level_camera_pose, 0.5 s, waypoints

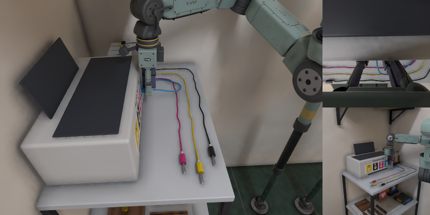R -62 404 602, -7 100 0, 0 0 100, 32. Camera 479, -3 63 77, 100 5 0
R485601400493600500500500600032

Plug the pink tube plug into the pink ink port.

R495593383495600497459500591032
